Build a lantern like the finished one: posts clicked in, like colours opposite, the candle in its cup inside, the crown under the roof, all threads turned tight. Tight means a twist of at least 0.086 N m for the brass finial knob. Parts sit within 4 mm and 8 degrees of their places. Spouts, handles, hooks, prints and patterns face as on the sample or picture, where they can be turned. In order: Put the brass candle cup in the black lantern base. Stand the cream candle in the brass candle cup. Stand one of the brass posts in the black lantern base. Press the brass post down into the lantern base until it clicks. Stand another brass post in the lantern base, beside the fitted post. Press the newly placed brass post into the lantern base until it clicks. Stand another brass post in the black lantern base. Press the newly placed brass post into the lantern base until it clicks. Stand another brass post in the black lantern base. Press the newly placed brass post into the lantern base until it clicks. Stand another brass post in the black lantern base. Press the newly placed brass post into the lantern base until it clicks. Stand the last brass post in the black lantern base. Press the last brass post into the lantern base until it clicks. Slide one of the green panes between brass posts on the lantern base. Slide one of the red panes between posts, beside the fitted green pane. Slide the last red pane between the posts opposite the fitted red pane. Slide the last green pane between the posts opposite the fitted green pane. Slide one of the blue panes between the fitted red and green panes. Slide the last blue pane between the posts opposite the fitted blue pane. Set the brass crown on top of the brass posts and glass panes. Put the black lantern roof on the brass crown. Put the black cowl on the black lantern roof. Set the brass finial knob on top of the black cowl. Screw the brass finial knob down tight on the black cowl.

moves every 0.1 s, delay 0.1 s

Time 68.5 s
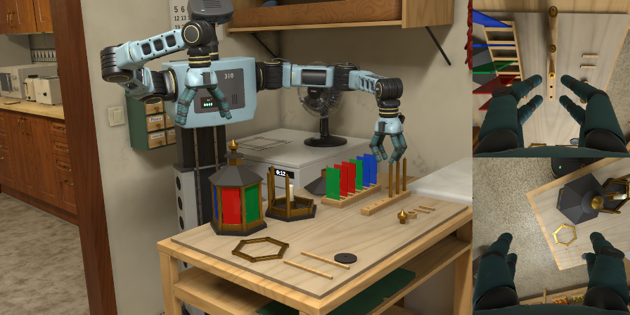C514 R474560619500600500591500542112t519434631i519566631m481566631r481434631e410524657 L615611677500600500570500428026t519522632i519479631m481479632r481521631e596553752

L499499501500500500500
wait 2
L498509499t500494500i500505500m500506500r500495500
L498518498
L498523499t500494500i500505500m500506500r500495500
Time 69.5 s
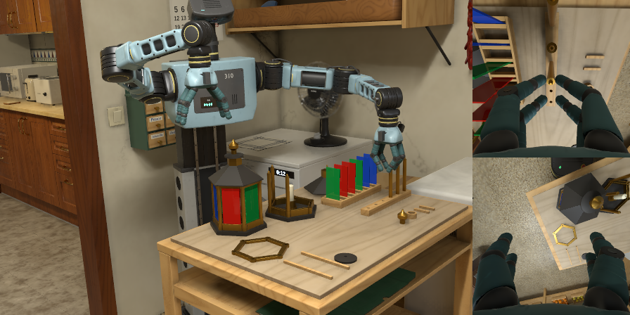C514 R474560619500600500591500542112t519434631i519566631m481566631r481434631e410524657 L615619676500600500570500428009t519512632i519486631m481488632r481513631e596556750

L499501501m500506499r500495500
Lt500500499m500506499r500495500
Lr500495500
Lt500497499i500504499m500502499r500498499
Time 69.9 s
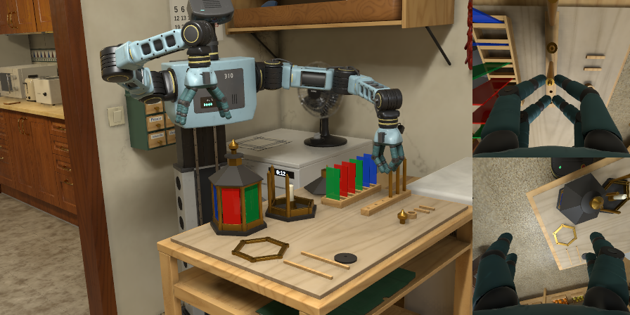C514 R474560619500600500591500542112t519434631i519566631m481566631r481434631e410524657 L615620676500600500570500428009t519511632i519486632m481494631r481509631e596556750

Lt500493498i500509497m500506497r500494497
Lm500507497r500493497
Lm500507497r500494497
Li500509496r500494497
Li500510496r500493497
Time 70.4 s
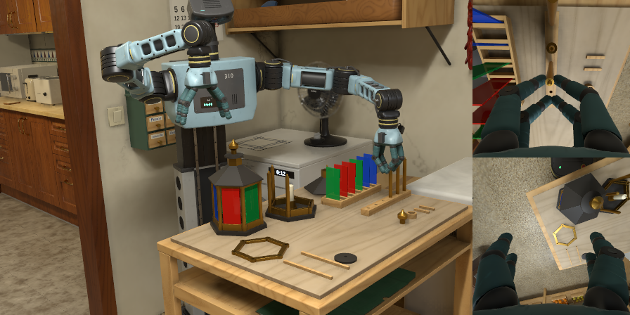C514 R474560619500600500591500542112t519434631i519566631m481566631r481434631e410524657 L615620676500600500570500428007t519509631i519486631m481495631r481507631e596556750

Lt500494498m500507497
L499498501
L499491501i500510496m500508496r500492496
L499481501t500493497i500511496
L498461501
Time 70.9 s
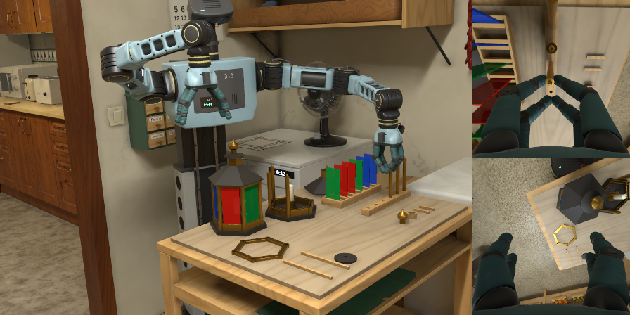C514 R474560619500600500591500542112t519434631i519566631m481566631r481434631e410524657 L615619676500600500570500428007t519510631i519487631m481495631r481507631e596556751

L496444501m500508496
L489431502i500512495m500509496r500491496
L477427503t500492496i500514494m500510495r500490495
L459435506t500491496i500515493m500512494r500488494
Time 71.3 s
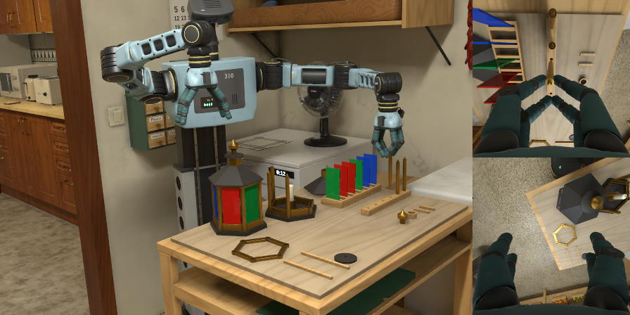C514 R474560619500600500591500542112t519434631i519566631m481566631r481434631e410524657 L614604676500600499570499429006t519509631i519487631m481495630r481507630e596551752

L442448508501501500500t500490496i500517493m500513493r500486493
L429466510i500518492m500514492e500489503
L421480510t500490495r500486493e499492499
L417490511501501501500
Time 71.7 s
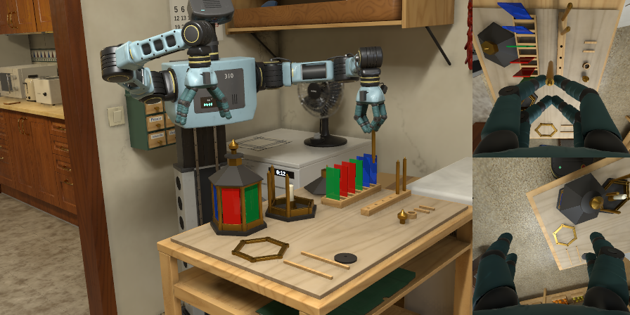C514 R474560619500600500591500542112t519434631i519566631m481566631r481434631e410524657 L598585678501600499569499428006t519509631i519487631m481496630r481507630e597546753

L415495511m500514493
L415496511
L415498512501501501500
L416505512
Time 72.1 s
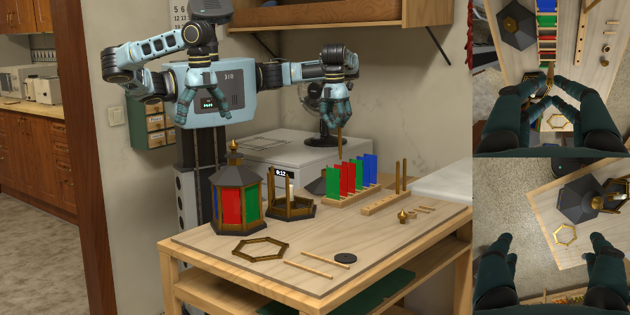C514 R474560619500600500591500542112t519434631i519566631m481566631r481434631e410525658 L571582680501600500569499428005t519509631i519487631m481496630r481507630e596544750

L420515511500501501500
L432531510
L447546508500501502500e489514477
L466558506
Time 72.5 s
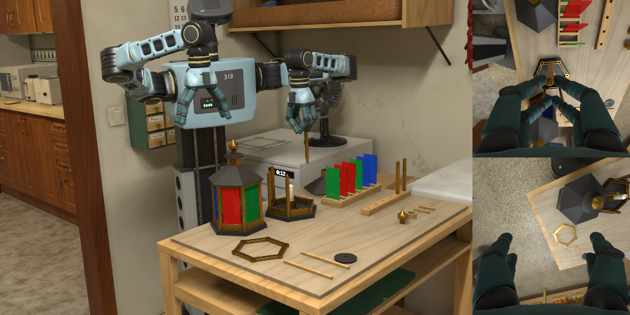C514 R473560619500600500591500542112t519434631i519566631m481566631r481434631e410525658 L542588682501600500568499427005t519509631i519487631m481496630r481507630e591546739

L481561504
L492553503
L496539502
L498522502
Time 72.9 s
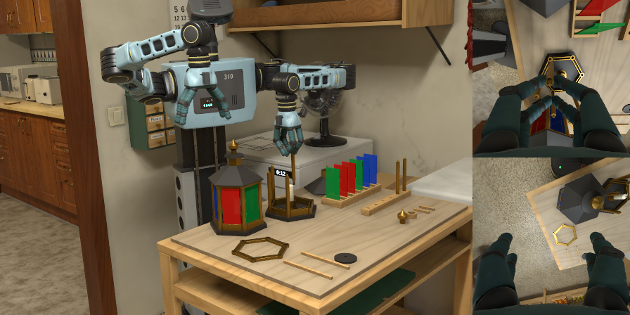C514 R474560619500600500591500542112t519434631i519566631m481566631r481434631e410525658 L536607683500600500568500427005t519509630i519487631m481496630r481507630e590553737

hold
L499503501
hold
L500500501
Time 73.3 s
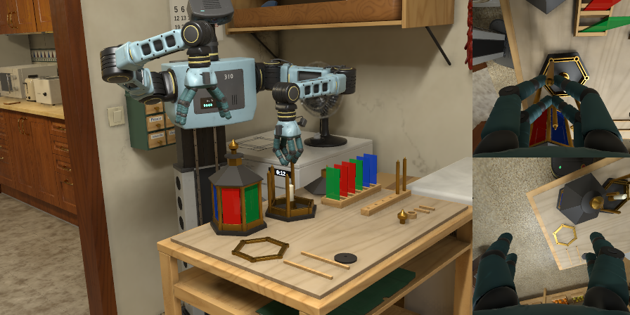C514 R473560619500600500591500542112t519434631i519566631m481566631r481434631e410525658 L536611683500600500568500427005t519509630i519487631m481496630r481507630e590554737

hold
L500500502
L500502503
L500504504
L500504503
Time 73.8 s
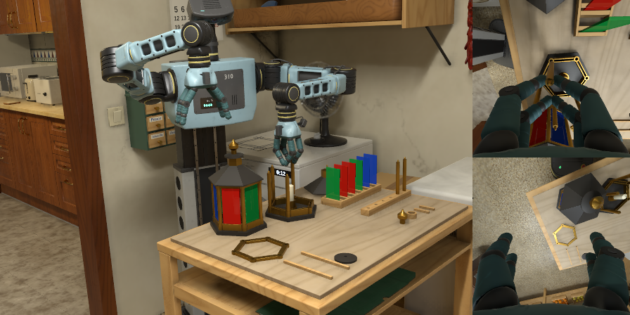C514 R474560619500600500591500542112t519434631i519566631m481566631r481434631e410525658 L536611683500600500568500427005t519509630i519487631m481496630r481507630e590554737

L500504502
L500505501
L500506501
L500507500
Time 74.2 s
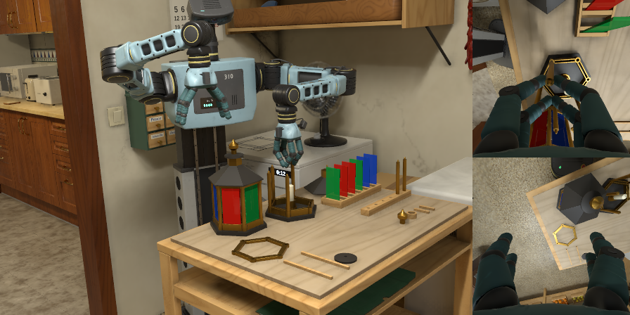C514 R474560619500600500591500542112t519434631i519566631m481566631r481434631e410525658 L536613684500600500568500427005t519509630i519487631m481496630r481507630e591555738

L500506499
L501506499
L501505499
L500504500
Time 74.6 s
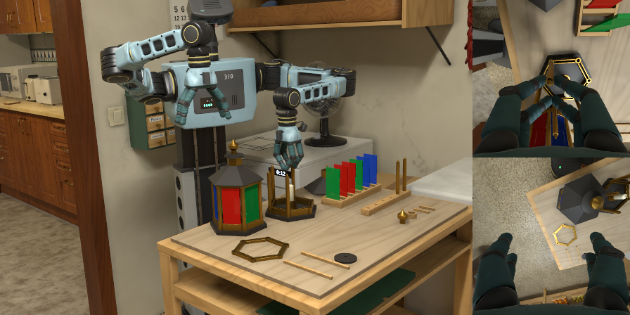C514 R474560619500600500591500542112t519434631i519566631m481566631r481434631e410525658 L536615683500600500568500427005t519509630i519487631m481496630r481507630e590556737

hold
hold
hold
hold
hold
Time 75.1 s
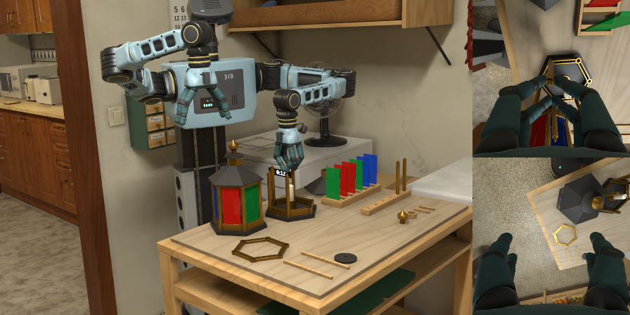C514 R474560619500600500591500542112t519434631i519566631m481566631r481434631e410525658 L536616683500600500568500427005t519509631i519487631m481496630r481507630e590556737

Lt500494498i500512495m500509496r500490496
Lt500499500i500503499m500502499r500498499
Lt500501500i500498500m500499500r500502500
L500500501t500503500i500496500m500497500r500504500
Lt500506500i500494500m500491500r500507500
Lt500507500i500494500m500490500r500507500
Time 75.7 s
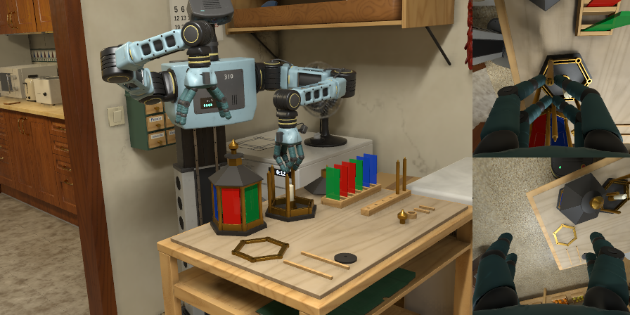C514 R474560619500600500591500542112t519434631i519566631m481566631r481434631e410525658 L536616683500600500568500427011t519512631i519484631m481493631r481510631e590556737

Lt500504500i500499500m500491500r500506500
Lt500502500
L500500501
L500502501
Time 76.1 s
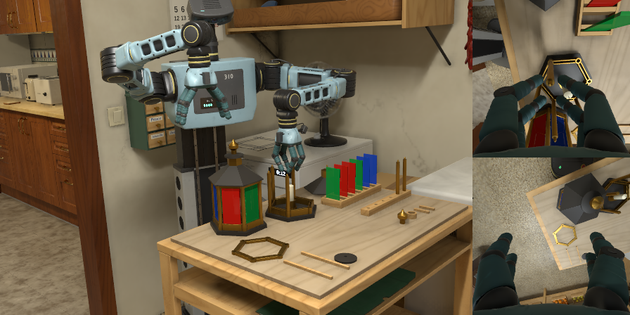C514 R474560619500600500591500542112t519434631i519566631m481566631r481434631e410525658 L536616683500600500568500427019t519517631i519482631m481484631r481516631e590557737

L500506501i500501500
L500511501
L500515501
L501516503
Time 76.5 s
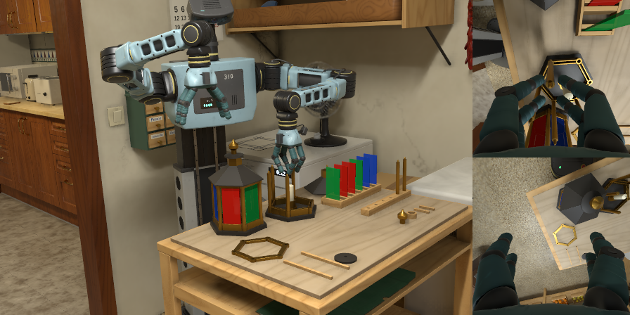C514 R474560619500600500591500542112t519434631i519566631m481566631r481434631e410525658 L536619683500600500568500427018t519517631i519483631m481483631r481517631e590558737

L503519506
L506525508
L507529509500500499500
L505527508
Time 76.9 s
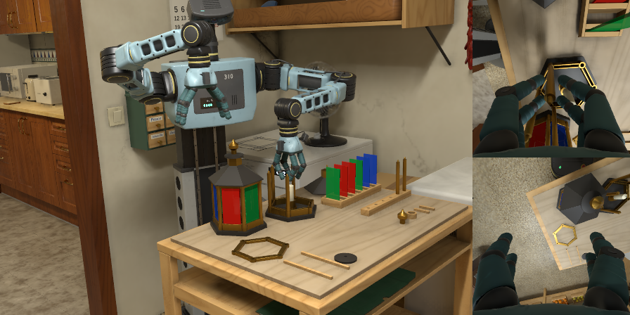C514 R473560619500600500591500542112t519434631i519566631m481566631r481434631e410525658 L537626684500600500568500427018t519517631i519483631m481483631r481517631e591561739

L503522505
L500516503
L500512501
L500510501
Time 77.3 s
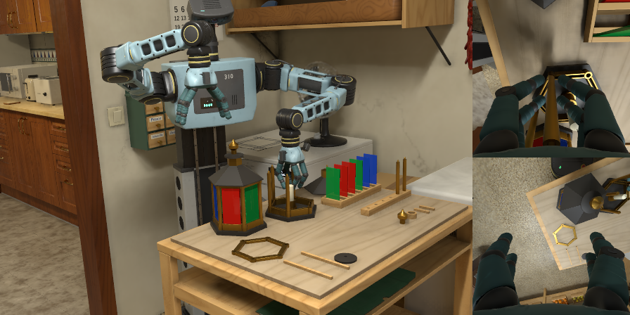C514 R474560619500600500591500542112t519434631i519566631m481566631r481434631e410525658 L538633686500600500568500427018t519517631i519483631m481483631r481517631e590563740

L500510501
L501510501
Le499500498
hold
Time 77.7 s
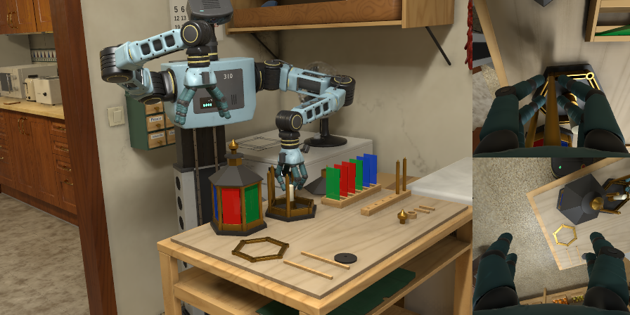C514 R473560619500600500591500542112t519434631i519566631m481566631r481434631e410525657 L538634686501600500568499427018t519517631i519483631m481483631r481517631e590563739

hold
hold
L500501501t500502500i500498500m500497501r500503501
L500492501t500504500i500496500m500495501r500505501
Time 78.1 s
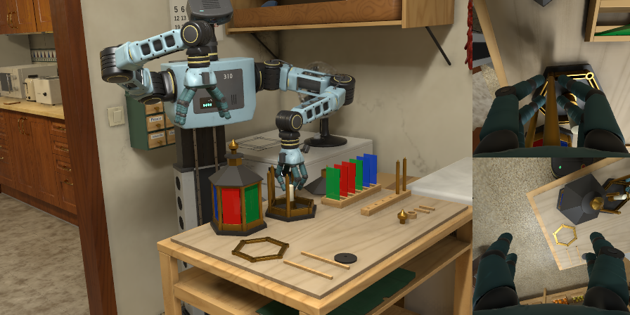C514 R473560619500600500591500542112t519434631i519566631m481566631r481434631e410525657 L538634686501600500568499427018t519517631i519483631m481483631r481517631e590563739

L500485501m500496500r500504500
L500476501
L500460502
L500445502
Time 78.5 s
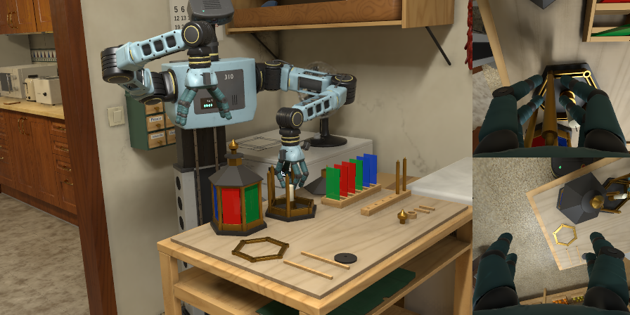C514 R474560618500600500591500542112t519434631i519566631m481566631r481434631e410525658 L539629686500600500568500427026t519521631i519479631m481479631r481521631e591560740

L508434501
L519433500
L541449499
L560469498
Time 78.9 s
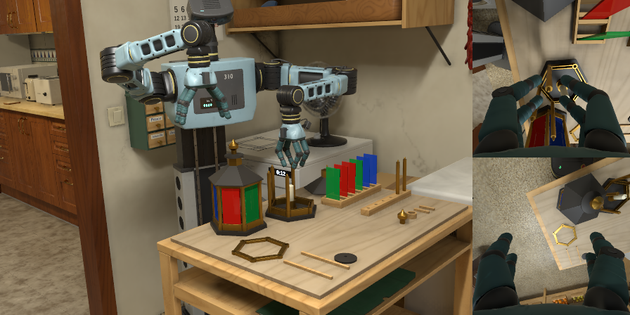C514 R473560619500600500591500542112t519434631i519566631m481566631r481434631e410525658 L542608686501600500568499427026t519521631i519479631m481479631r481521631e594552744

L574487498500499500500
L580497498
L582502498500499500500e508497530
L582503497
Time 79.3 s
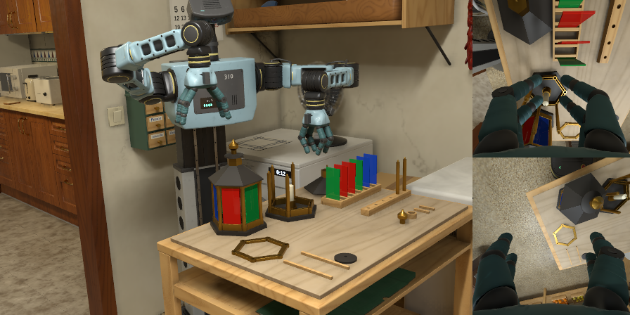C514 R474560619500600500591500542112t519434631i519566631m481566631r481434631e410525658 L562603685500600500568500427026t519521631i519479631m481479631r481521631e597551754

L582504497500499499500
L582504497
L581504498
L581504498
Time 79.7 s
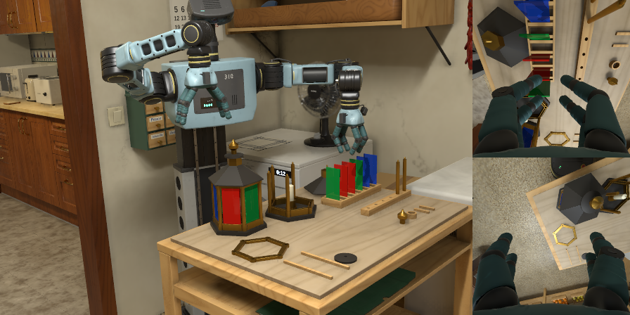C514 R474560619500600500591500542112t519434631i519566631m481566631r481434631e410525658 L593605684499600500569501428026t519521631i519479631m481479631r481521631e598551761

L577506498
L569509498500499499500
L549514499
L528517499
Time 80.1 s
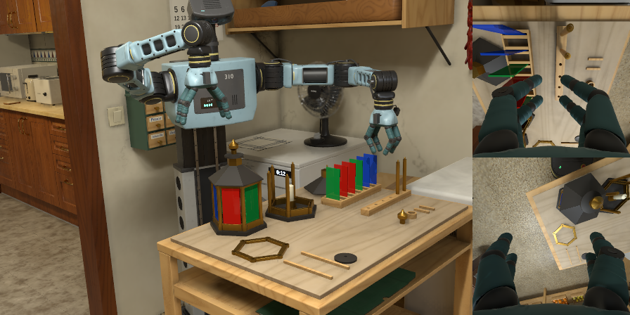C514 R474560619500600500591500542112t519434631i519566631m481566631r481434631e410525658 L616606684499600500569501428026t519521631i519479631m481479631r481521631e598551759

L511514500
L503507501499500498500
L500502501
hold
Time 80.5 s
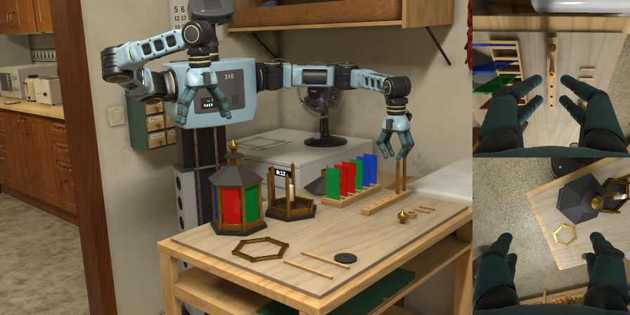C514 R474560619500600500591500542112t519434631i519566631m481566631r481434631e410525658 L623611684499600500570501428026t519521631i519479631m481479631r481521631e597553757

hold
hold
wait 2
L497499500
hold
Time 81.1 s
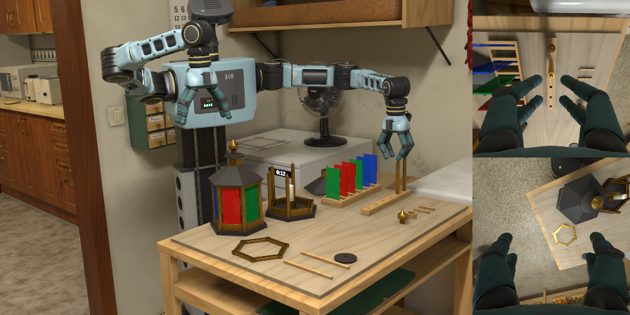C514 R474560619500600500591500542112t519434631i519566631m481566631r481434631e410525658 L623611684500600500570500428026t519521631i519479631m481479631r481521631e597553757

hold
hold
hold
L499509501t500495500i500505500m500504500r500496500
L499518501
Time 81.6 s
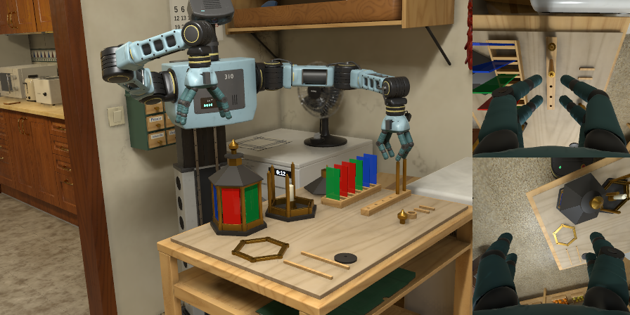C514 R474560619500600500591500542112t519434631i519566631m481566631r481434631e410525658 L623611684500600500570500428026t519521631i519479631m481479631r481521631e597553757

L499523501t500495500i500505500m500504500r500496500
L499520501t500495500i500506500m500504500r500496500
L499513501500500500500t500495500i500505500m500504500r500496500
L498507501t500495500i500505500m500504500r500496500
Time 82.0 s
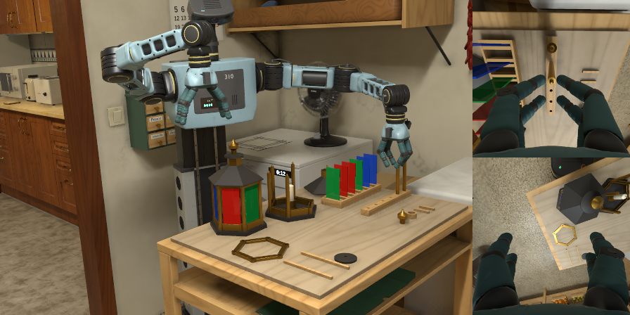C514 R474560619500600500591500542112t519434631i519566631m481566631r481434631e410525658 L623619684500600500570500428011t519514631i519486631m481484631r481516631e597555756

L498503501t500495500i500506500m500504500r500496500
Lt500500499i500501499m500504500r500496500
Lt500501499i500500499m500504500r500496500
Lm500504500r500496500
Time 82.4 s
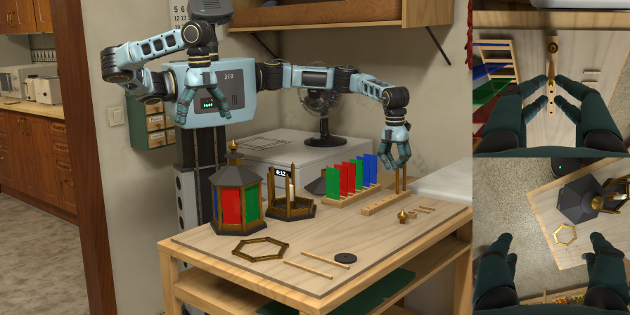C514 R474560619500600500591500542112t519434631i519566631m481566631r481434631e410525658 L622619684500600500570500428010t519513631i519487631m481489631r481511631e597556756

Lm500504500r500496500
Lm500504500r500496500
Li500501500m500501500r500499500
Lt500496499i500507498m500505498r500495498
Lt500492497i500513495m500511495r500489495
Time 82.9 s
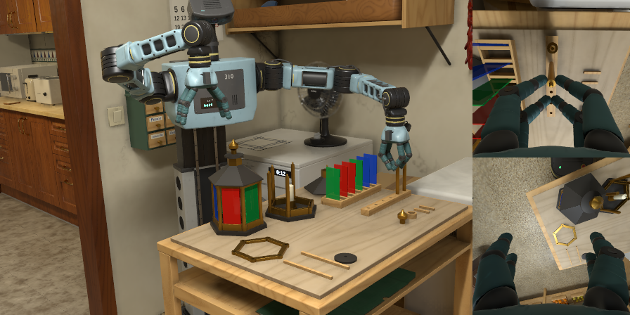C514 R474560619500600500591500542112t519434631i519566631m481566631r481434631e410525658 L623620684500600500570500428010t519513631i519487631m481492631r481508631e597556756

Lt500490496i500516493m500514493r500486493
Lm500513493r500487493
L499497500t500490496i500516493m500513493r500486493
L499491501
L498482500i500515493
L494466499
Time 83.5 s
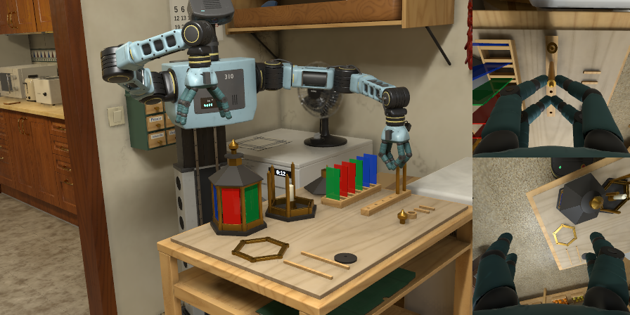C514 R474560619500600500591500542112t519434631i519566631m481566631r481434631e410525658 L623618684500600500570500428007t519512630i519489631m481494630r481506630e597555756

L485455496e501482497
L465460489e499485494
L444475482
L430490476501501500500
